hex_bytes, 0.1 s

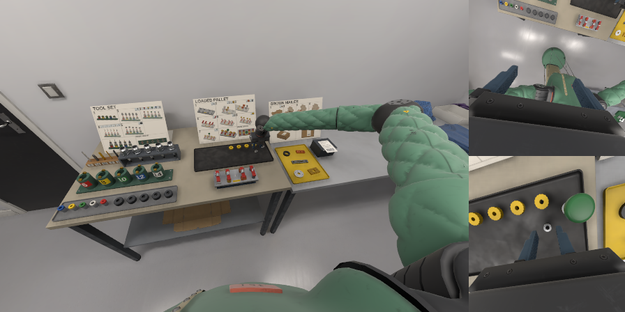R 148 681 761, -4 98 20, 98 0 18, 36. L -319 -131 225, 0 100 0, 98 0 17, 110. Base. Head -10 45. Camera 739, 0 71 70, 100 0 0

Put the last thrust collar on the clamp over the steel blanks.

7F27FE848800800800ACD800800800800800800000800800800800800
